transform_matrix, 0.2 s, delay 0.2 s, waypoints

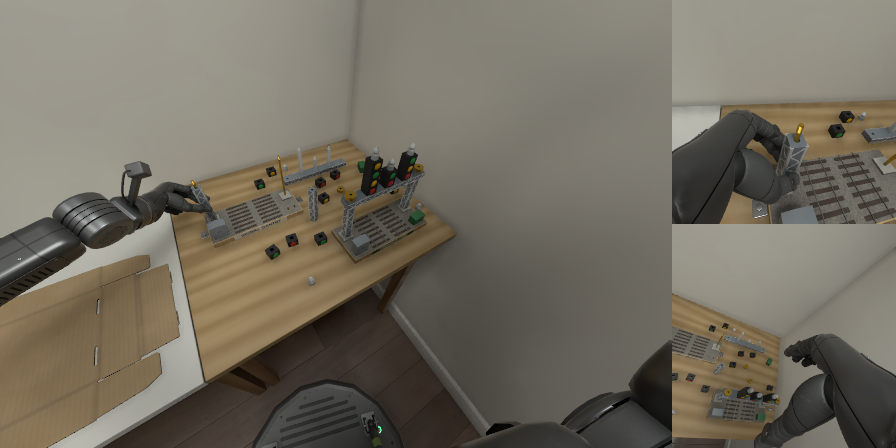R 435 -146 567, -1 0 -100, 100 0 -1, 96, tips 15 -12 123, 21 106 124, 4 106 125, -13 107 122, -28 104 102. L 630 194 84, 26 -65 -71, -93 -37 0, 17, tips 15 -29 125, 24 -61 126, 6 -62 125, -10 -43 56, -22 -42 51. Base. Head -14 41. Camera 150 -19 508, 62 -18 -76, -24 -97 4
right matrix: 0.000 1.000 -0.010 0.435 1.000 0.000 -0.004 -0.146 -0.004 -0.010 -1.000 0.567; gripper: 0.096; thumb: 0.015 -0.012 0.123; index: 0.021 0.106 0.124; middle: 0.004 0.106 0.125; ring: -0.013 0.107 0.122; little: -0.028 0.104 0.102
left matrix: 0.265 -0.929 0.259 0.630 -0.659 -0.371 -0.654 0.194 0.703 0.003 -0.711 0.084; gripper: 0.017; thumb: 0.015 -0.029 0.125; index: 0.024 -0.061 0.126; middle: 0.006 -0.062 0.125; ring: -0.010 -0.043 0.056; little: -0.022 -0.042 0.051
base: 0.000 0.000 0.000
head: -0.241 0.718

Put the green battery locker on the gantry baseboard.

right matrix: -0.002 1.000 -0.008 0.435 1.000 0.002 -0.004 -0.146 -0.004 -0.008 -1.000 0.567
left matrix: 0.261 -0.927 0.268 0.622 -0.660 -0.374 -0.651 0.212 0.704 -0.007 -0.710 0.115; gripper: 0.028; thumb: 0.015 -0.026 0.124; index: 0.024 -0.068 0.126; middle: 0.006 -0.068 0.125; ring: -0.010 -0.041 0.064; little: -0.021 -0.039 0.057
